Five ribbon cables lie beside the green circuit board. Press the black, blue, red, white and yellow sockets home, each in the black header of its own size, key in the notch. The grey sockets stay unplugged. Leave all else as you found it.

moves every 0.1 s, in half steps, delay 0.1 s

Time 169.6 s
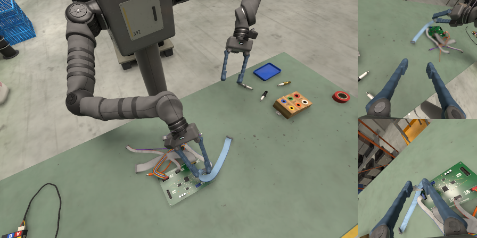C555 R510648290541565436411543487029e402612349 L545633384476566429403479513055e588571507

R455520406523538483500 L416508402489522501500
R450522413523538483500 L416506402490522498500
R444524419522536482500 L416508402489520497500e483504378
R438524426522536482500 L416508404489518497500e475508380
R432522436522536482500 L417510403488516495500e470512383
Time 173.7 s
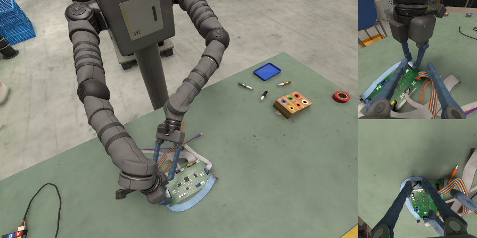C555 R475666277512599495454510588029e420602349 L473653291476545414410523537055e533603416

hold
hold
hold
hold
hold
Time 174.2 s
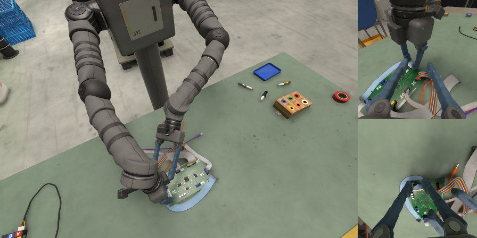C555 R476667278512599495453510588029e420602349 L473653292476545414410523537055e533603416

hold
hold
hold
hold
hold
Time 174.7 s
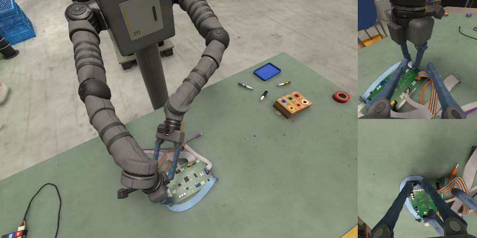C555 R476667278512599495453510588029e420602349 L473653292476545414410523537055e533603416

hold
R500506500503502489500
R498508501509502479500
R496508500511502474500
R496510500512500476500
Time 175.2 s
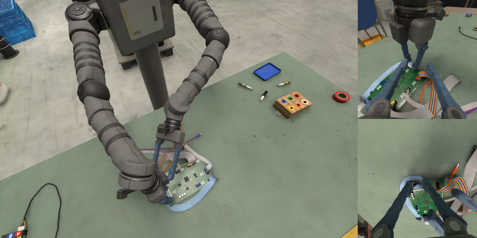C555 R476667278517599496455511588029e418603349 L473653292476545414410523537055e533603416

R495510498508500480500
R495508498507500483500
hold
hold
R497506499500500500500
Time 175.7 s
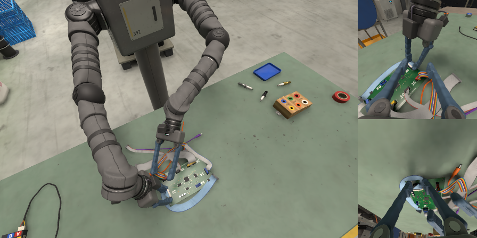C555 R476668278532595503456512589029e414605348 L473653291476545414410523537055e533603416

hold
hold
R496506500501500502500 L499510489
L496518480
R496506500504500503500 L493530470
R496508500506500503500 L490532464
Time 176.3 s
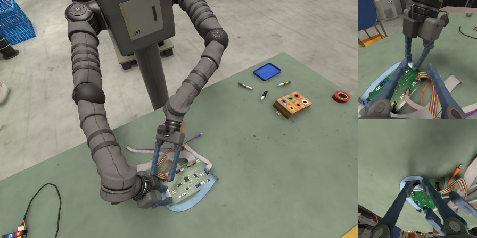C555 R476668278532595503456512589029e414605348 L473653291476545414410523537055e531604415

L491536462502500499500
L489532463
L492528468
L494520476
L497512486
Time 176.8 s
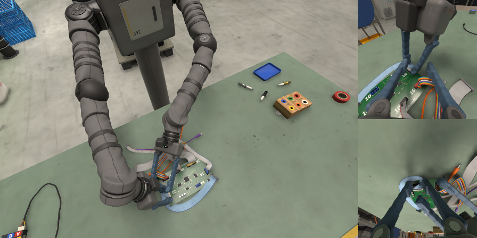C555 R476668278532595506457509590029e418601349 L471661283476546415410523538055e519606411

L498504492
L501502497500500500500
L499500498
hold
hold
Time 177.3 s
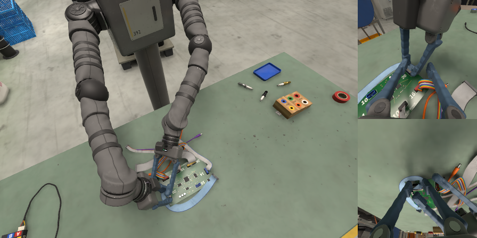C555 R476668278532595506456509590029e418601349 L470662281476546415410523538055e515606410

hold
L500502500
L498506501
L498510501
L498510501
L498512501
L500512500
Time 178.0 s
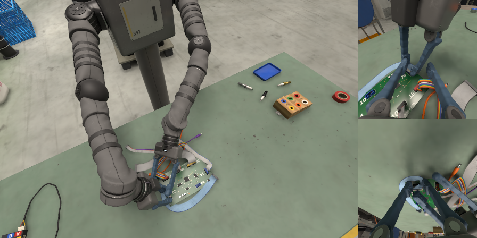C555 R476668278531595506457509590029e419601349 L470663281476546414410523538055e514607411

hold
L501512502
L501512502
hold
hold
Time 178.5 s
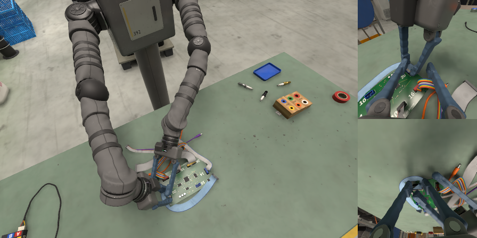C555 R476668278531595506457509590029e419601349 L470664281476545414410524538055e514607411

R497504499499498503510
R497502499499498503509 L502512504
hold
hold
hold
hold
